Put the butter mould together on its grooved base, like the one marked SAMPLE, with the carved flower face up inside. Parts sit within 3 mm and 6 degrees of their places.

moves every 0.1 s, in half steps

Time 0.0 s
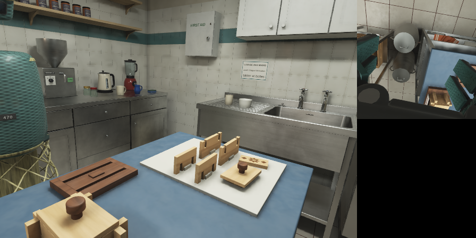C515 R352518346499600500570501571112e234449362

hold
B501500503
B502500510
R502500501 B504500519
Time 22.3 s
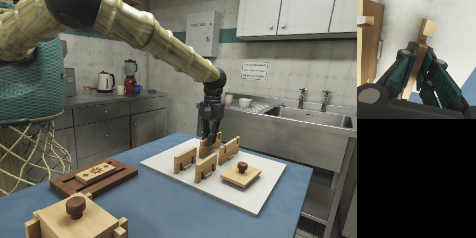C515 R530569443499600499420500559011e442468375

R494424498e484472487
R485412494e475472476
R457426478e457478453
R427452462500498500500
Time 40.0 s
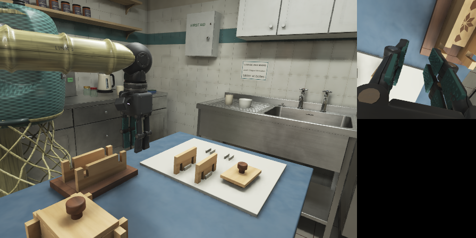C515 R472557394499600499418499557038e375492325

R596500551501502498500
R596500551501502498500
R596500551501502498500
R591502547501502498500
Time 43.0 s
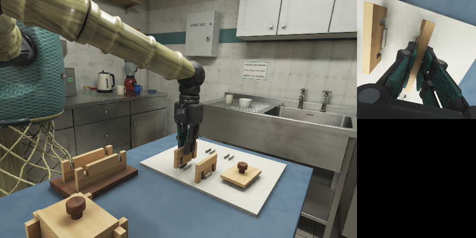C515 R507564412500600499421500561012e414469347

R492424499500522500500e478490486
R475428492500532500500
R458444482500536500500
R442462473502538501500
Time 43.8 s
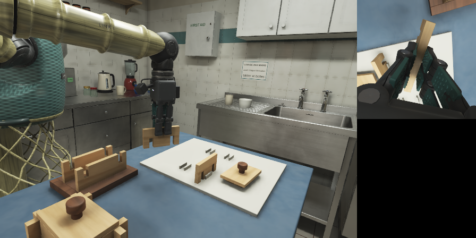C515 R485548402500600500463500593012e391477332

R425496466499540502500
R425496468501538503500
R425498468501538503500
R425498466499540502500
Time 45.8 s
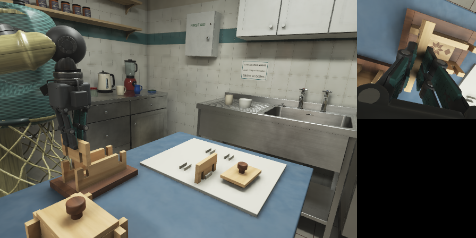C515 R433551378500600500556500583012e329519323

R502504501499502502500
R502508501
R502510501
R499510502
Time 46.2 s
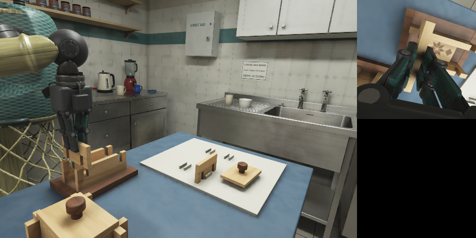C515 R433553378499600500557501582012e330518323

R499510502
R499508502
R500510500
R500510500
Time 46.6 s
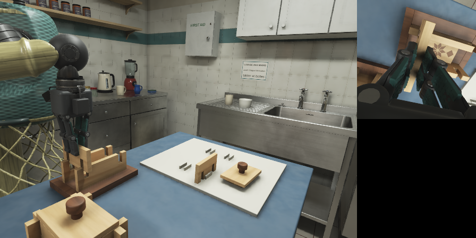C515 R433555378499600500556501583012e329518323

R499510502
R499510502
R499510502
R499510502
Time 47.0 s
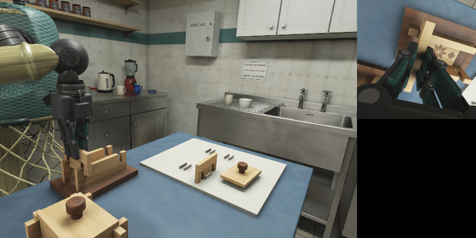C515 R433558378499600500556501583012e329518323

R499510502
R500510500
R500510500
R499510502
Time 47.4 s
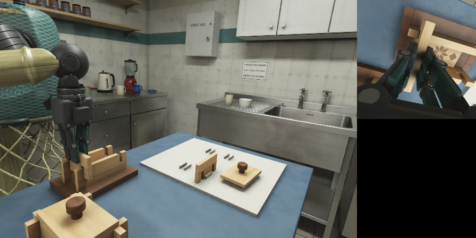C515 R433560378499600500556501583012e329518323

R499510502
R499510502
R499510502
R499510502
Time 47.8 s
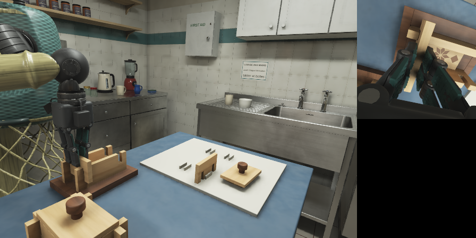C515 R433563378499600500556501583012e328518323

R500510500
R500510500
R499510502
R499510502
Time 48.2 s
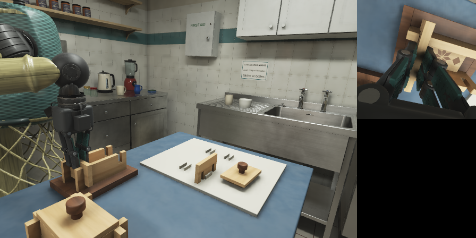C515 R433566378499600500556501583012e328518323

R499510502
R499510502
R499510502
R500510500
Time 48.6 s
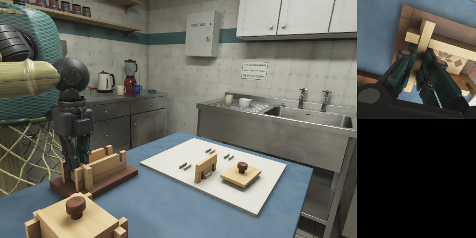C515 R433568378499600500556501583012e328518323

R500510500
R499508502
hold
R499508502502500501500
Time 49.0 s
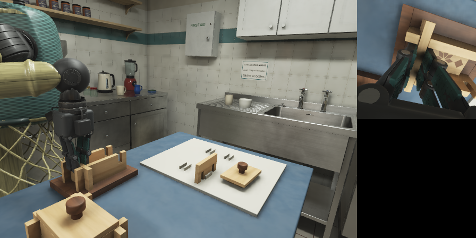C515 R433568378499600500556501583012e328518323

hold
R499508502500500500514
R499506502
R500498500
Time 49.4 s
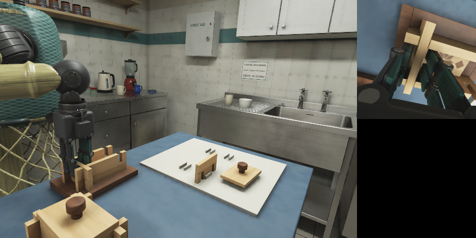C515 R433569378499600500556501583026e328518323

Re499508502
hold
hold
hold
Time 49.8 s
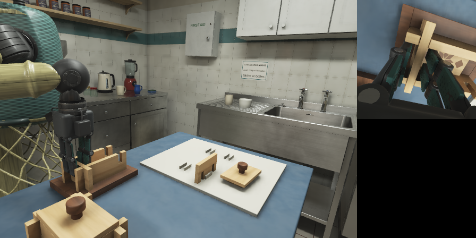C515 R433569378499600500556501583026e327519323

R501474503
R505452504500498500500
R528452510500488500500
R553464514500478500503
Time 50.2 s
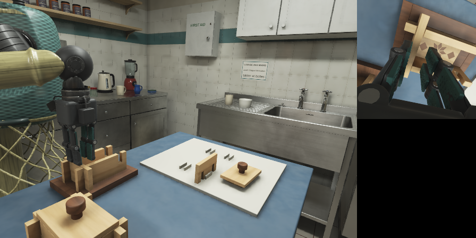C515 R437560379499600500551500586026e331517322

R568478518499470502500
R572492520499466502504
R571496522500464500500
R571496522501464498503
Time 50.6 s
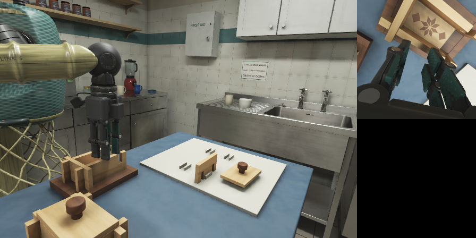C515 R453558383498600500528501596034e349507321

R572496520501462498500
R572498520501462498500
R572498520499464497503
R572498520499464497500
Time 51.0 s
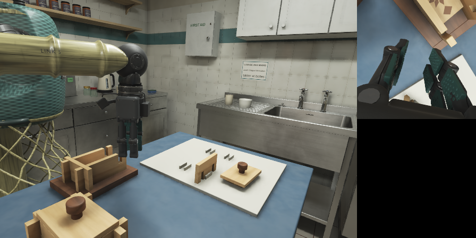C515 R469558387499600499500501600038e366498323

R572498520501464498500
R572498520501464498500
R569498521499464497500
R572498520499464497500
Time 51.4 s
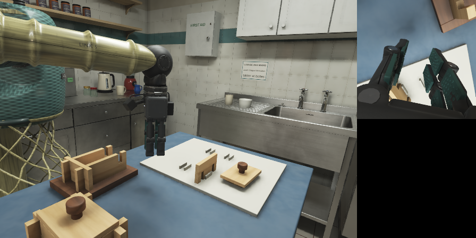C515 R485558391499600499473501596038e382488327

R572496520501464498500
R572496520501464498500
R572498520499462497500
R572498520499462497500
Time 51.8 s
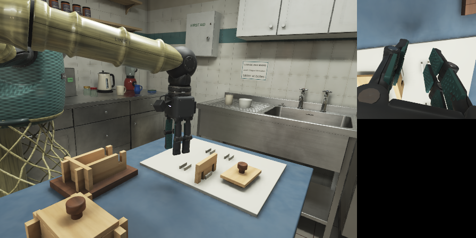C515 R499558394499600499450500587038e397480335

R569498521498464499500
R570498519498464499500
R572498520501464498500
R568500518501466498500e555488541
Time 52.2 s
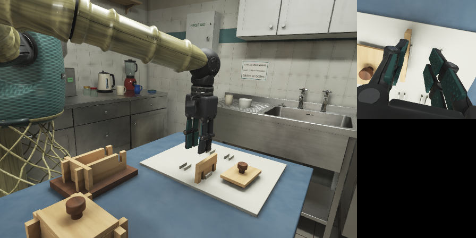C515 R517558399499600499426500567038e412474344

R552508516499476497500e540500530
R533514510499486497500e528504521
R516508504e513500510
R504502502501498498500
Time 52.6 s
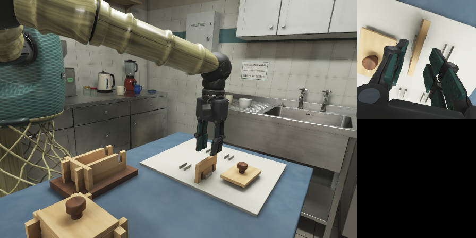C515 R524560400500600499420500560038e419474349

hold
hold
R497524503
R497548503
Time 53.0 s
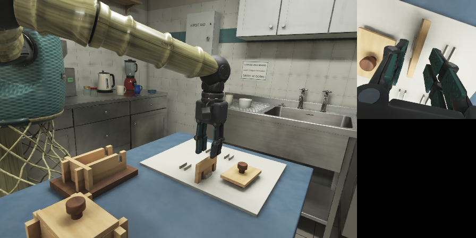C515 R523564401500600499420500560038e419474349

R497552503499500502500
R499540502
R497522501
R497506501
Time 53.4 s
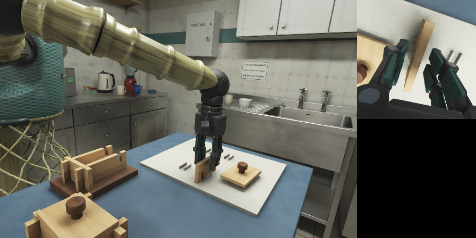C515 R523571401499600499420500560038e421476351

hold
R500498500500500500462
hold
hold
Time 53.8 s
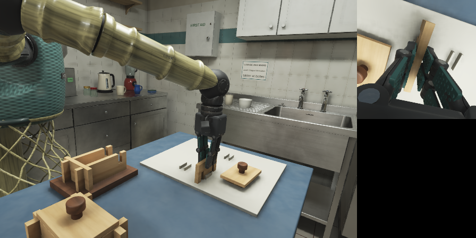C515 R523571400499600499420500560012e421476351

hold
hold
hold
R499474502
R495450502500502500500e487494490
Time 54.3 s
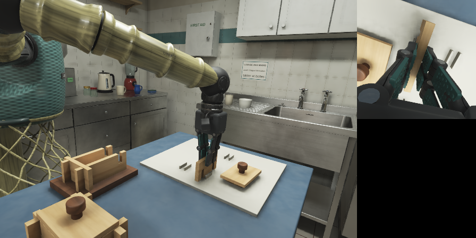C515 R523568400499600499420500560012e420476350

R481440503500512500500
R465444500500522500500
R451454503500530500500
R438470502500536500500
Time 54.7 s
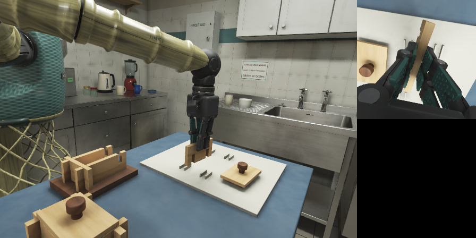C515 R515557401500600499432501573012e413474345

R432480502501538503500
R432484502501538503500
R432486502499538502500
R429484503499538502500e449524467
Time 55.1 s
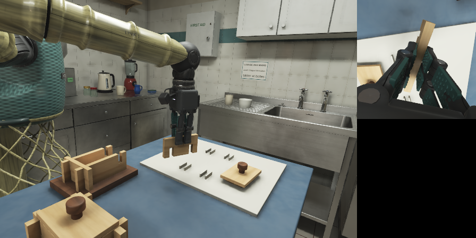C515 R500554401500600499456501590012e402476338

R429484503502538501500
R432486502502538501500
R432486502501538503500
R429486503501540503500
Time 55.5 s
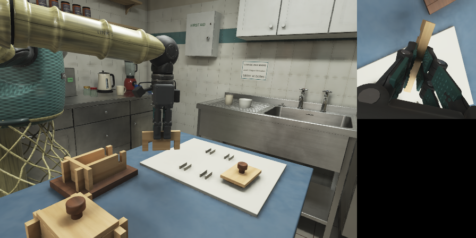C515 R485550401500600500483500599012e390482331

R429486503499540502500
R430486501499538502500
R430484501501538503500
R432486502501538503500
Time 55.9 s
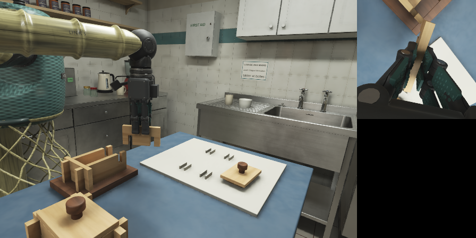C515 R472548401500600500509500600012e378489326

R432486502499538502500
R431486503499538502500
R429488503501540503500
R432496502501538503500
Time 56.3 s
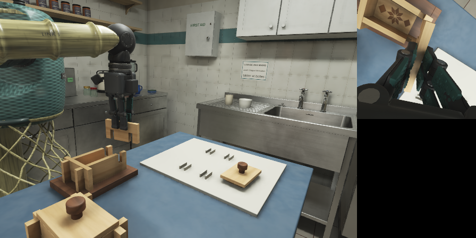C515 R455545401500600500541500591012e367498323

R445514501499536502500
R462528501500530500500
R482530501500518500500
R495522502
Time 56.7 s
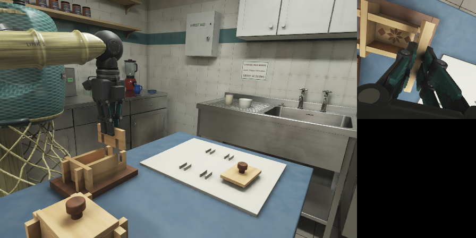C515 R449550402500600500556500583012e359503322

R499510502
hold
hold
R499500502
R500502500499500502500
